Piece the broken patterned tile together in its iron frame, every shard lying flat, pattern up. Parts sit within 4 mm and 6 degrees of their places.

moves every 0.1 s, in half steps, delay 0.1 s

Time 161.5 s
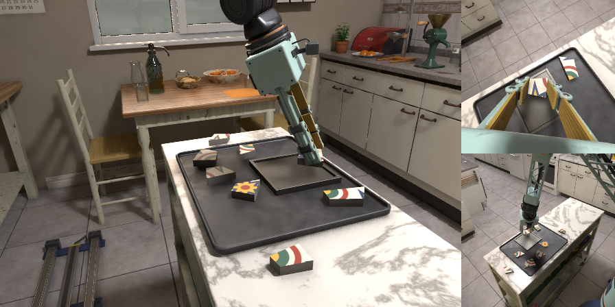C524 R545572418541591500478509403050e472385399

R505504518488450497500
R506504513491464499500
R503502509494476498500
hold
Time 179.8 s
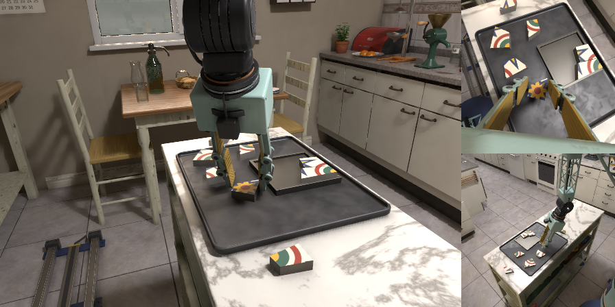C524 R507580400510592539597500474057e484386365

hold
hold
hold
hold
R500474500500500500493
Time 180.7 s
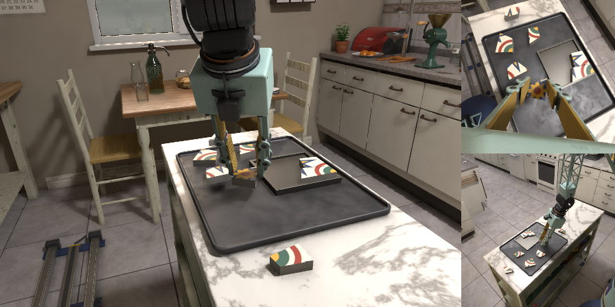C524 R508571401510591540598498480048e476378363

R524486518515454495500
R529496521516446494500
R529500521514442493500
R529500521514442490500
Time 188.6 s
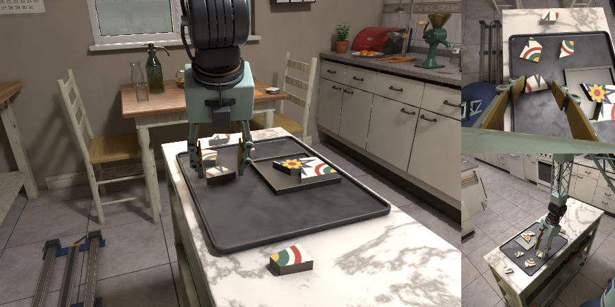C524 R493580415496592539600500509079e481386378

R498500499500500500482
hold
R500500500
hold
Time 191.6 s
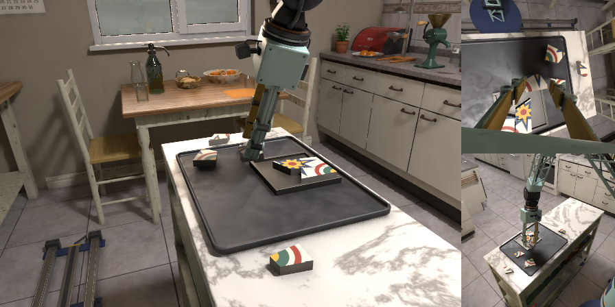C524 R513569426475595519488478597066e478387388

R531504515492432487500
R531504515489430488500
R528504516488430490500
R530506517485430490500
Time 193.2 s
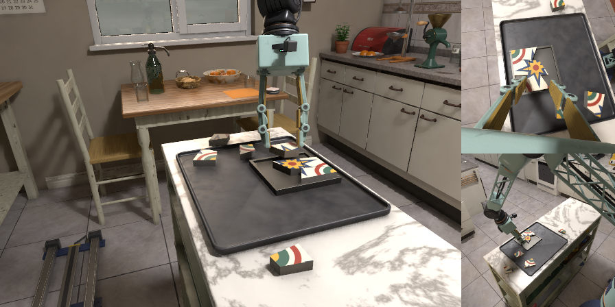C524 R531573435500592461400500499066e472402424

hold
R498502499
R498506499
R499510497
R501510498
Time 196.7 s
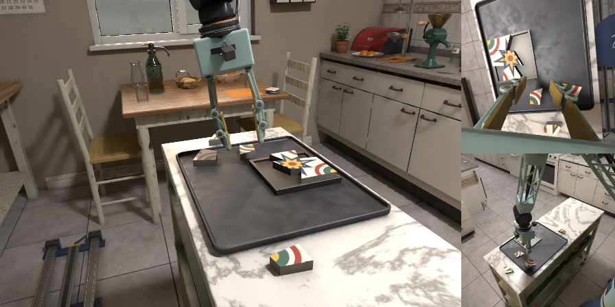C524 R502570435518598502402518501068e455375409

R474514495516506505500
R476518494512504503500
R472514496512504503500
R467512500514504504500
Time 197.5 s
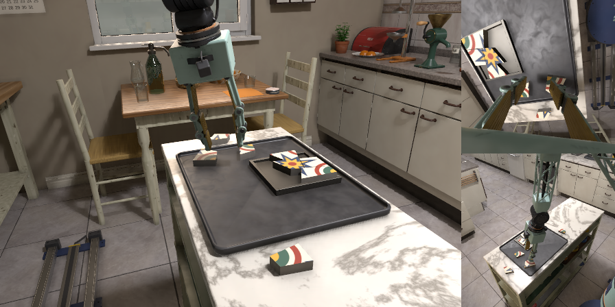C524 R493571435515597520401512511068e458375403

R441512500535514513500
R454508501527512513500
R475504502517506511500
hold
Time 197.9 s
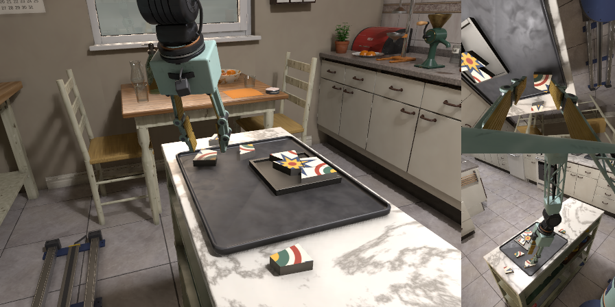C524 R482573435510592537403501522068e465378398

hold
hold
hold
R500516500500500500500
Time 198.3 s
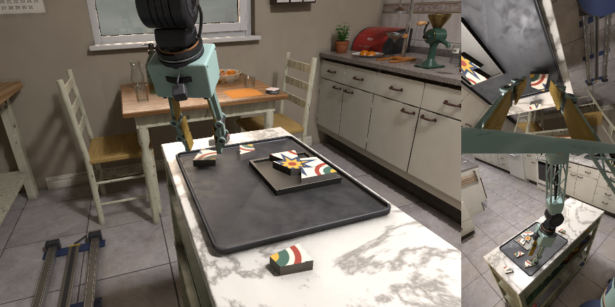C524 R482573435508592539402500522068e465378397

R500532500
R500536500
R500524500
R500512500
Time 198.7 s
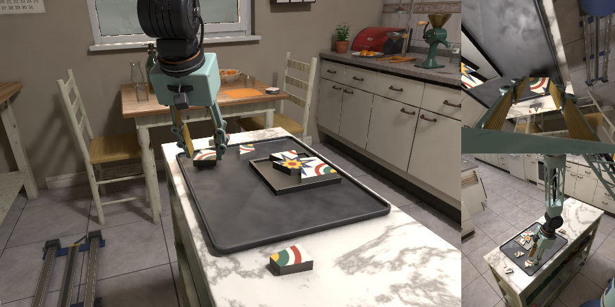C524 R482579435508592539402500522068e470384400

R500508500
hold
hold
hold
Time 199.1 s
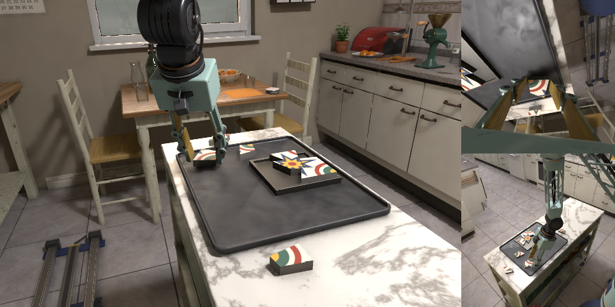C524 R482580435509592539402500522068e471385400

R500500500500500500482
hold
hold
hold
hold
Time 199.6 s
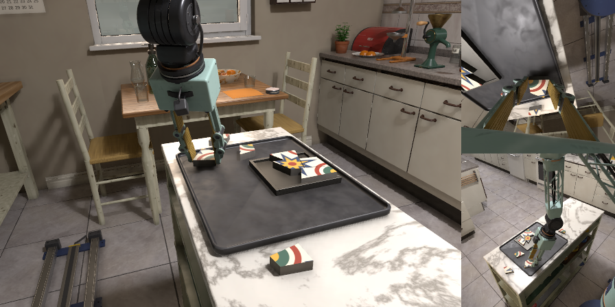C524 R482580435509592539402500522055e471385400

hold
R500500500500500500493
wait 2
R500474500
R503452499500502500500
R513444487500512500500
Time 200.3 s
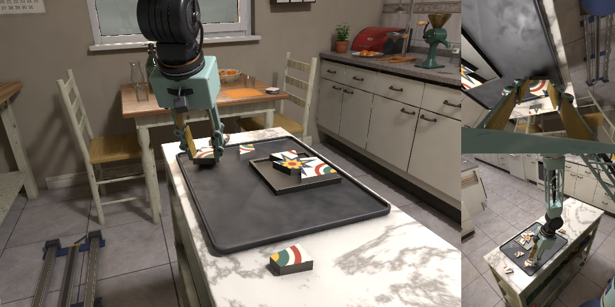C524 R482574434509592538403500523055e467380398

R530458476500526500500
R554480457500548500500
R573494443500564500500
R585504436498572499500
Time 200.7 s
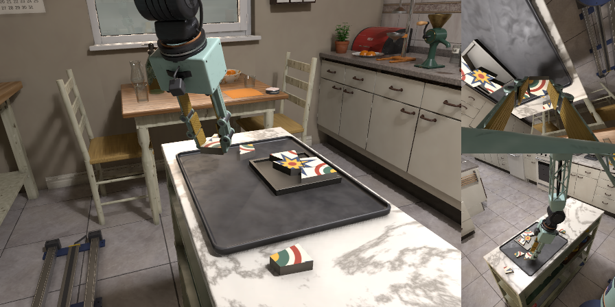C524 R492570427519592535414498550055e465376392

R587506432497576498500
R584504433496576495500
R581506434495574497500
R576506438495570497500
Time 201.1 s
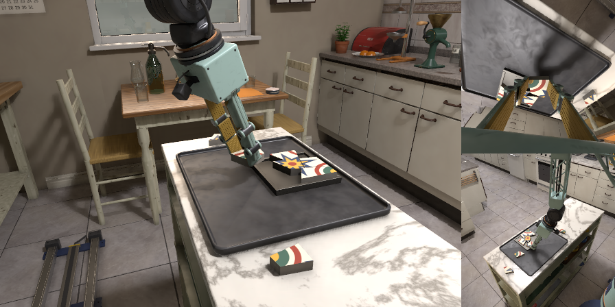C524 R509572414533592522450497587055e468377389

R569504445495564497500
R552504457495550497500
R535502472495532497500
R516500487495516497500
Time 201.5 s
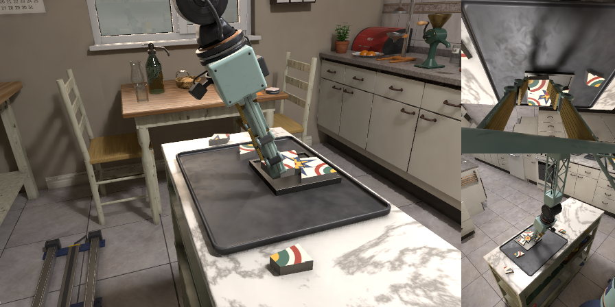C524 R521572404538592507485499599055e469378389

hold
hold
hold
R500504500
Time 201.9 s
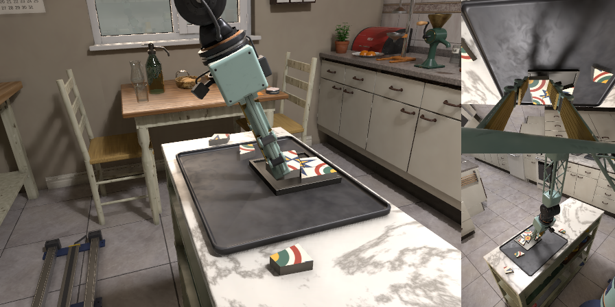C524 R522573404539592505486500599055e469379391

R501506498
R501508498
R500510500501502498500
R501510503
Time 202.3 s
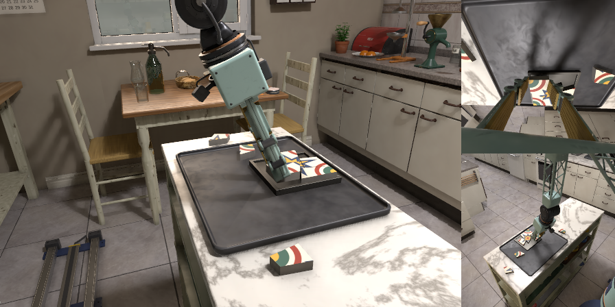C524 R522574404539592505486500599055e470380391

R502510504
R501508503
R502508501
R500508500
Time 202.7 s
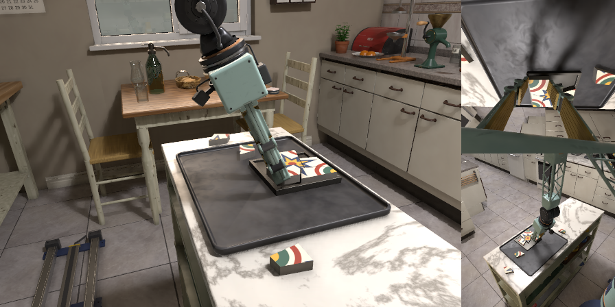C524 R522576405539592505487500599055e472382393

R500510500
R498508499
R498506496
R498504496
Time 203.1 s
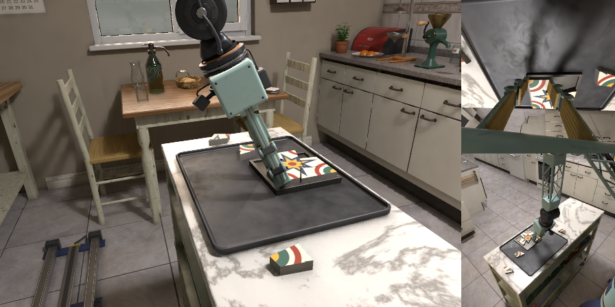C524 R522578404540591506487500599055e473384393

hold
R497502498
hold
hold
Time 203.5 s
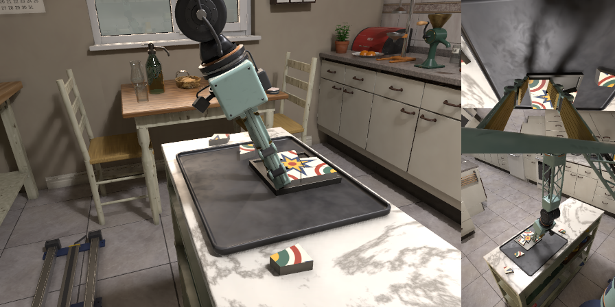C524 R522578404540592506487500599055e474384393

R500500500500500500500
hold
hold
hold
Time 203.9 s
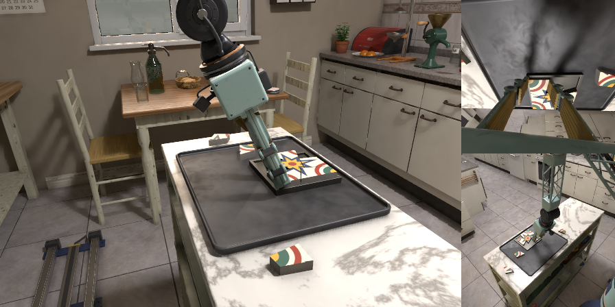C524 R522578404539592506487500599055e474384393

R500500500500500500500
hold
hold
hold
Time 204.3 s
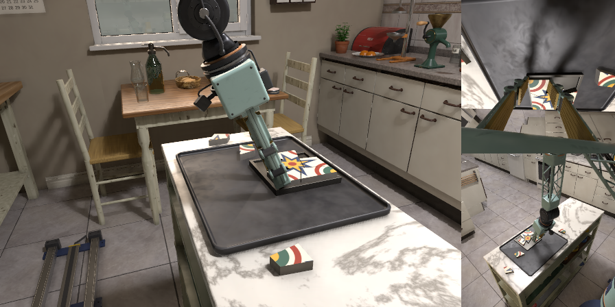C524 R522578404539592505487500599055e474384393

R500500500501500498510
R500500500500500500506
hold
hold
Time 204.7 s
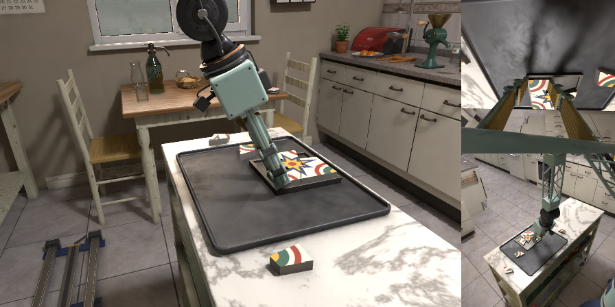C524 R522578404539592506487500599063e474384393

hold
hold
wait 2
R498486499
R496472499
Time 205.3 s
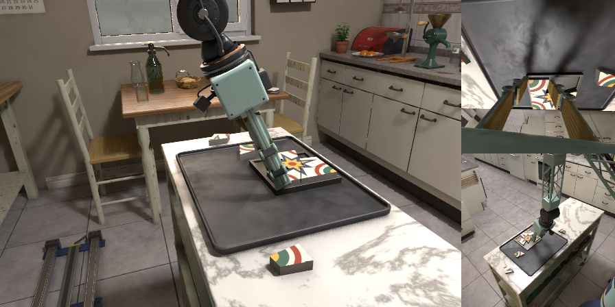C524 R522578404539592506487500599061e473383392

R494464506501506503500
R495470516504514505500
R494480534511528509500
R487488549516544515488
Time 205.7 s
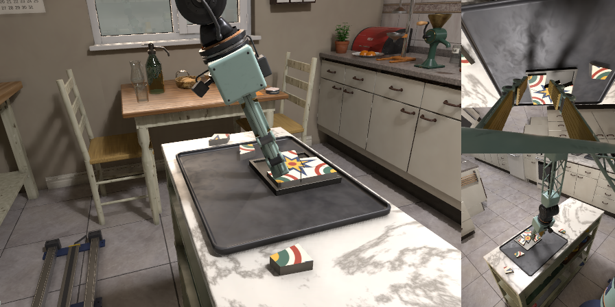C524 R520571409536593505501494600061e467378393

R485494560521554519500
R486496562525558521500
R486496562526558522500
R486498565530560524500
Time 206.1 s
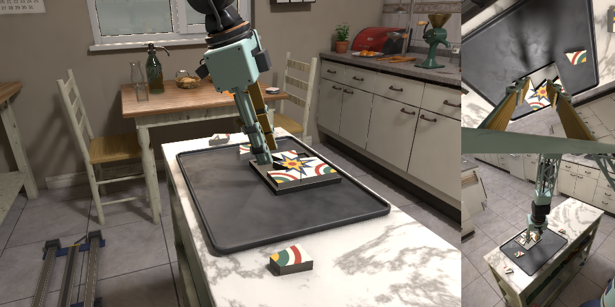C524 R517571419526596507538483591049e464377397

R487498568531560525500
R490496567530560527500
R491498568532560528500
R491500566533562531500
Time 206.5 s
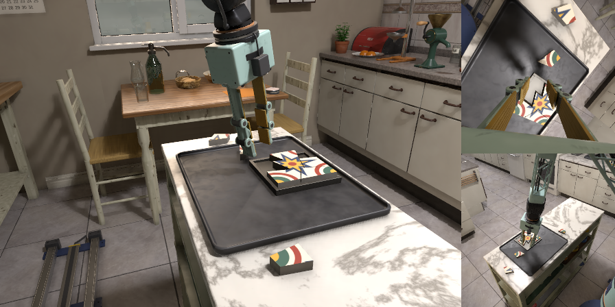C524 R513572434513597519580479556049e465379399

R491502566534562532500
R489504564534560532500
R488506559533556531500
R491506551529550529500
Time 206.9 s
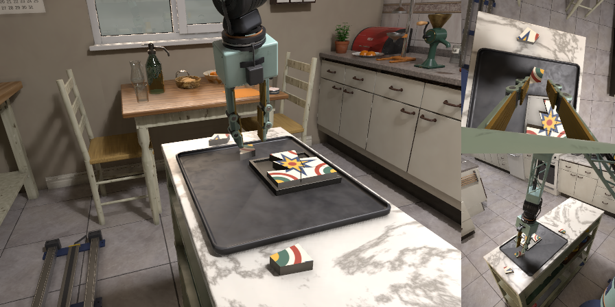C524 R510573446504594533598489519049e469383399

R495506537524536522500
R496504524517522514500
R498502511510512507500
R499502502505504503500
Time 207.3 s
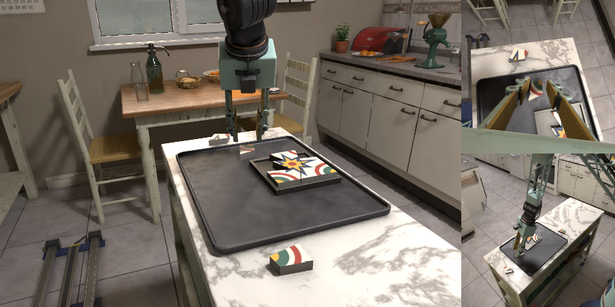C524 R509573452501591542600500498049e473386398

hold
hold
R500516500
R500530500
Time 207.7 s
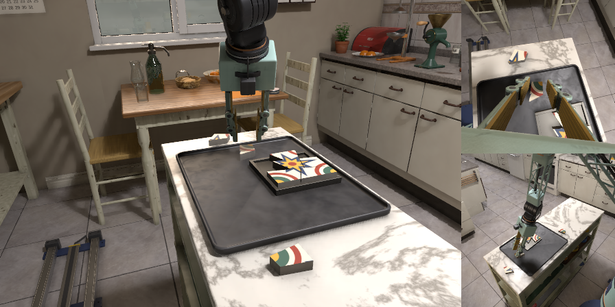C524 R509574451501590543600500498049e474387398

R500534500
R498524499
R498514499
R500510500
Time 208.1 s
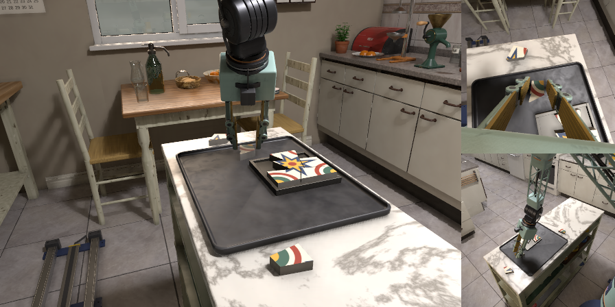C524 R509580451500590543600500499049e477391400

hold
hold
hold
R500500500500500500483
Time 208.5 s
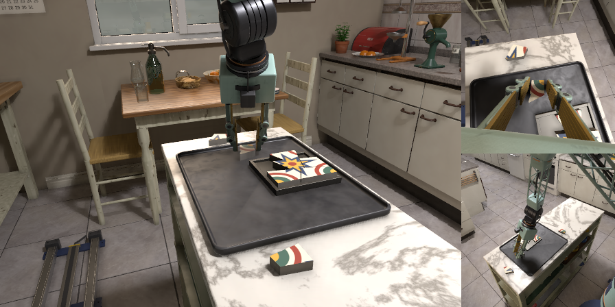C524 R509580451500590543600500499049e478391400

hold
hold
hold
hold
R500498500500500500493
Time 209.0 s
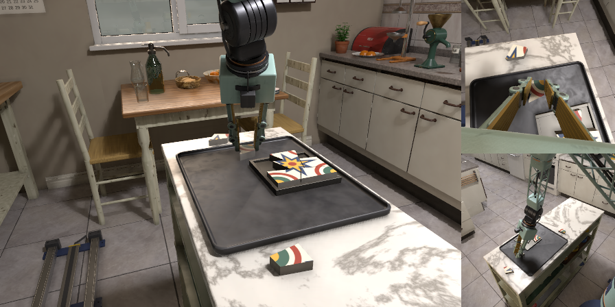C524 R509580451500590543600500499038e478391400

R500498500500500500504
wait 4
R500476500
R500452500500498500500
R502444494500490500500
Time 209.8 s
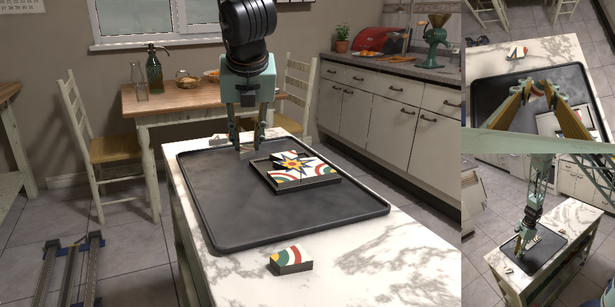C524 R509575451501590543600500499038e475388398

R504458491500478500500
R507480485499462502500
R507494478501450503500
R510504473501442503500
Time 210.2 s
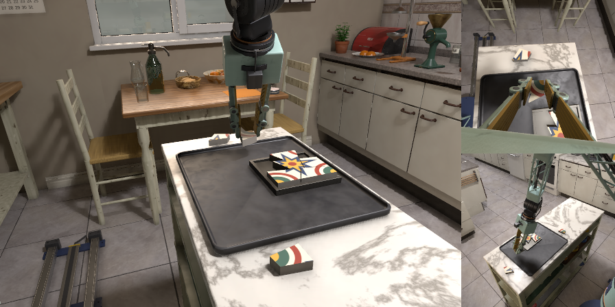C524 R510569449493590542598499518038e475385394

R510506470501438503500
R511504469500436500500
R510506470500436500500
R510506470499434502500
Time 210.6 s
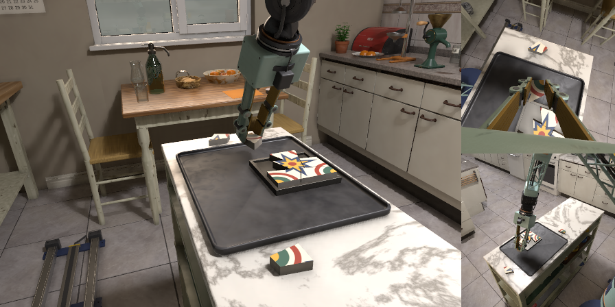C524 R512570443475590535581500558038e481392392

R511506472497434501500
R511506472497436501500
R509504472498436499500
R510504470498434499500
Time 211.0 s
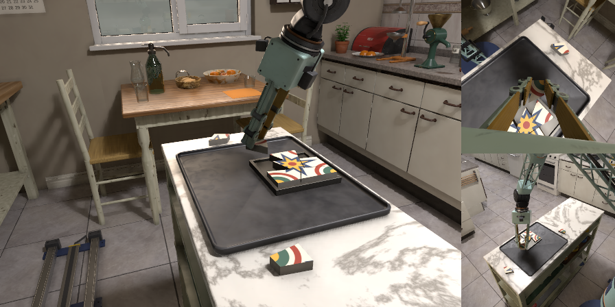C524 R515571437461590520546500589038e486399395

R509506472498434499500
R509506475497438501500
R507506478497442501500
R506504483498454499500
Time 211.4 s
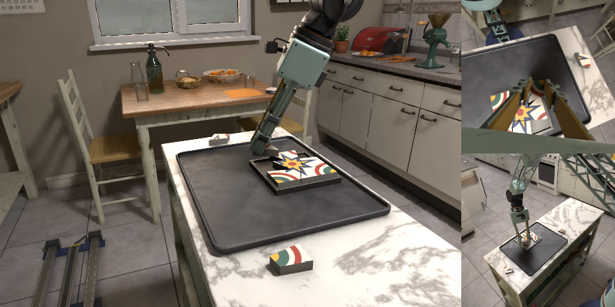C524 R517572430456590500498500600038e487404400

R504502491498470499500
R501500496498484499500
hold
hold
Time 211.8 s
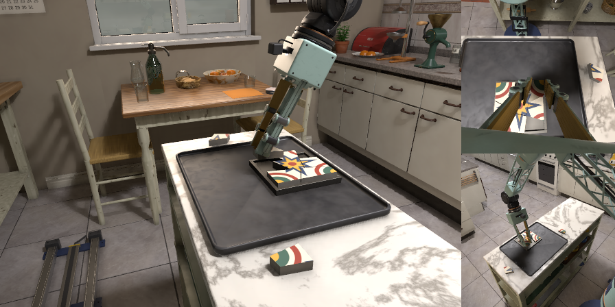C524 R518572429457590492484501599038e487405403

hold
hold
R500502500
R498506499
R498508499
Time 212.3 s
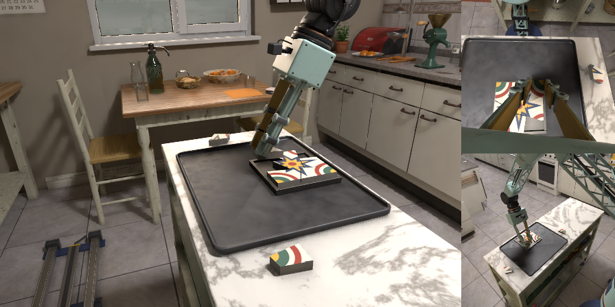C524 R518573428457590492484501599038e487405403

R500510500
R503510499
R506510499
R507508497
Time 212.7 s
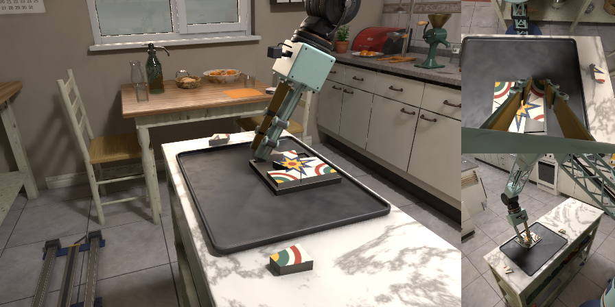C524 R518575428457590492484501599038e488407403

R504508498501500498500
R501508498
R500508500
R499508502
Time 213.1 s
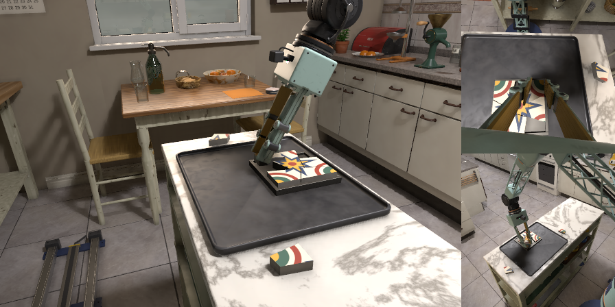C524 R519577428458590493484500599038e489407403

R498508503
hold
R499502502
R500502500
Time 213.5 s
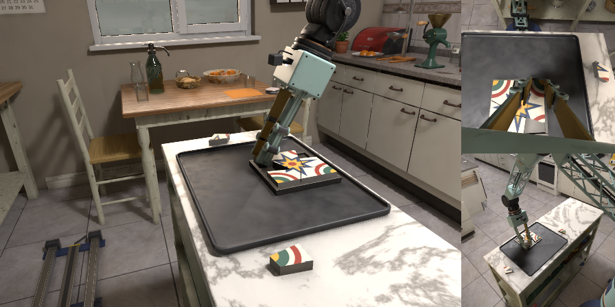C524 R518578428458590493484500599038e489408404

hold
hold
hold
R500500500500500500510
R500500500500500500505
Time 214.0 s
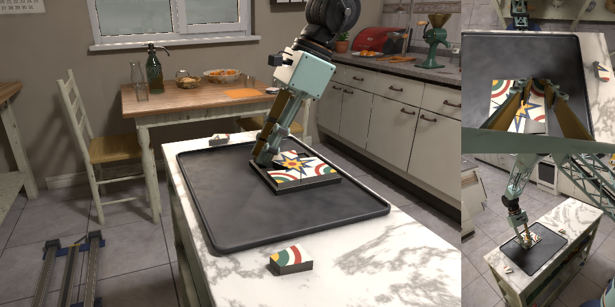C524 R518578428458590493484500599038e489408404

hold
hold
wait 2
R500486500
R499472502
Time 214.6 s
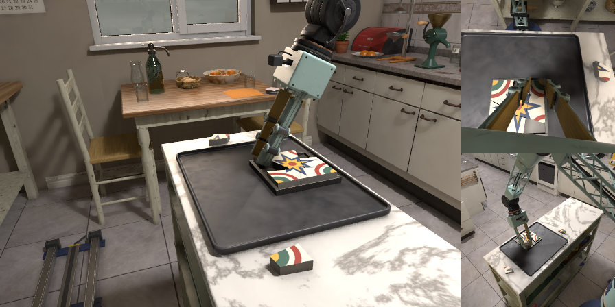C524 R518578428458590493484500599043e489408404

R493466510499498497500
R485472523501498496500
R468486549502496489500
R456496571502494482515
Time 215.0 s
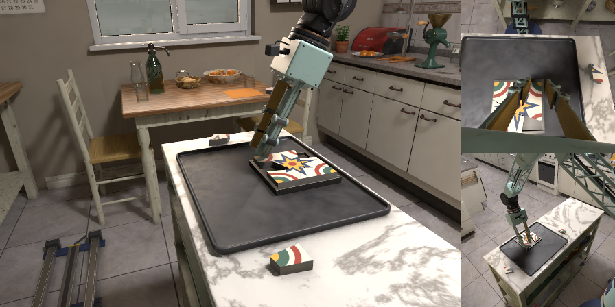C524 R516572432460591493483500599043e483401406

R443502587503492478500
R443504592504492476500
R441502591506494476500
R441504591508494477500
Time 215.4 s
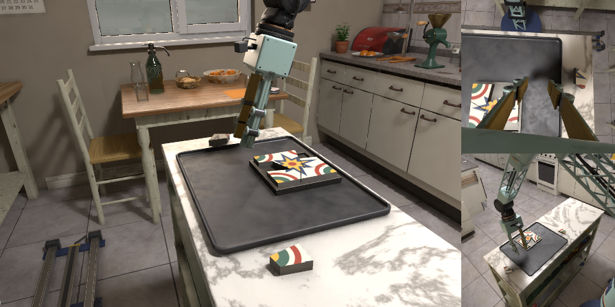C524 R505573449475597493478501597058e468393418

R441504591507494478500
R442504589507494478500
R445504584509494479500
R451504575508494481500
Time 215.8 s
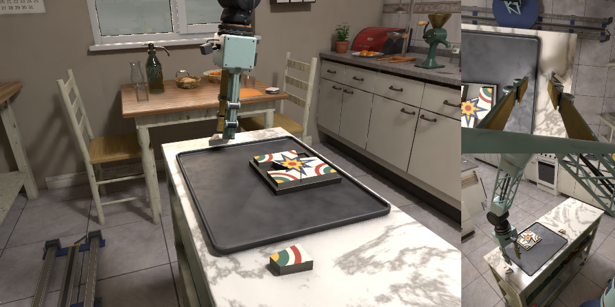C524 R492574467491600496474501596058e453388430

R466504556506496487500
R477502535504498493500
R491498513504498498500
R498498503
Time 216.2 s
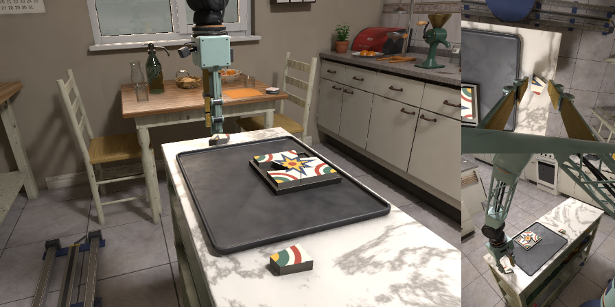C524 R485575477500600499471501596058e447387435

hold
hold
R500518500
R500532500
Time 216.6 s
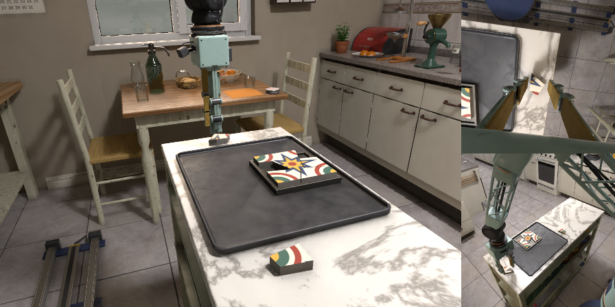C524 R485575477500600500470500596058e447388435

R502538501
R501526498
R500514500
R500508500
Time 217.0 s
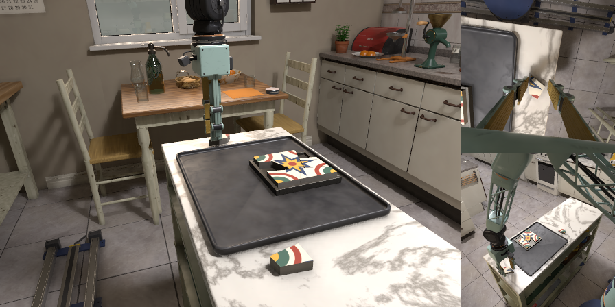C524 R486581477499600500471500596058e450392438

hold
hold
hold
R500500500500500500483
hold
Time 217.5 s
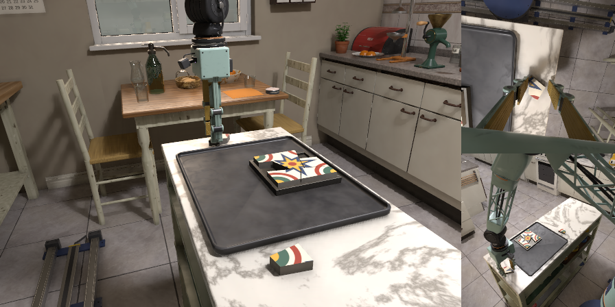C524 R486582477499600500471500596058e450392438

hold
hold
hold
hold
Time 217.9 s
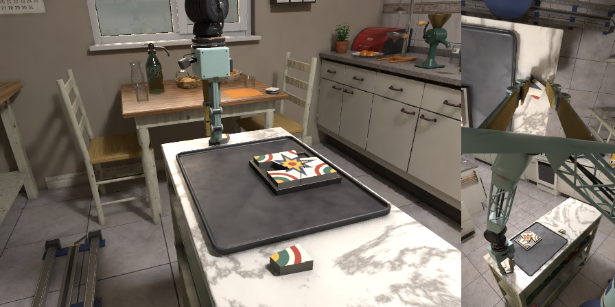C524 R485582477499600500471500596046e450392438

hold
R500500500501500498494
hold
hold
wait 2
